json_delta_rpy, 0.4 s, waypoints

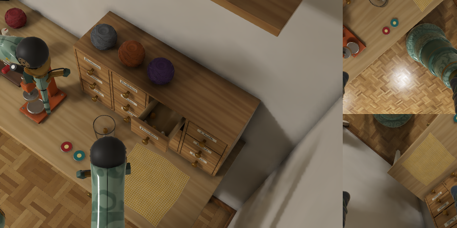R 354 59 515, 0 0 -100, 0 100 0, 83, tips 0 -50 96, 0 49 97. L 223 329 488, 0 0 -100, 0 -100 0, 83, tips 0 50 96, 0 -49 97. Camera 355 -226 1361, 17 45 -87, 98 -19 9

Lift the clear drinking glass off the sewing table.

{"right": {"position": {"x": 0.4, "y": 0.1, "z": -43.6}, "rotation": {"roll": 0.1, "pitch": -0.1, "yaw": 0.0}}, "left": {"position": {"x": 0.2, "y": 0.0, "z": -43.1}, "rotation": {"roll": 0.0, "pitch": -0.1, "yaw": 0.0}}}
